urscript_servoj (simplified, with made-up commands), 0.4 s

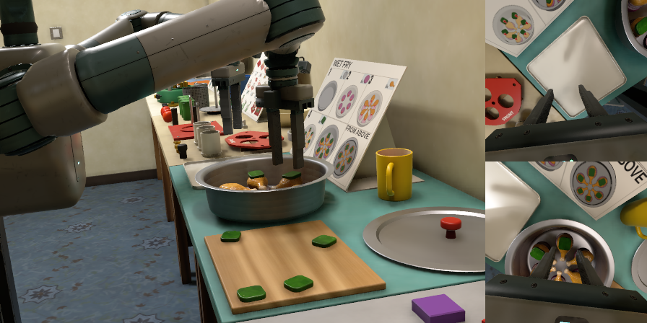R joints 108 12 -103 98 -74 79 51, 561 28 84, 0 0 -100, 51 -86 0, 52. L joints 122 61 -114 120 -76 86 24, 500 348 112, 0 0 -100, -51 -86 0, 64. Torso joints 563. Base. Camera 244 -1158 391, 17 96 -24, 98 -20 -7
right: servoj([1.8837, 0.2128, -1.8038, 1.7077, -1.2932, 1.3710, 0.8974])
right: rq_move(152)
left: servoj([2.1213, 1.0707, -1.9960, 2.0869, -1.3203, 1.5042, 0.4211])
left: rq_move(127)
set_torso([0.563])
set_base([0.000, 0.000, 0.0000])

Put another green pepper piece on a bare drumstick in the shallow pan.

right: servoj([1.9381, 0.4574, -1.7577, 2.0564, -1.2897, 1.4048, 0.7218])
left: servoj([2.1208, 1.0706, -1.9962, 2.0859, -1.3206, 1.5040, 0.4201])
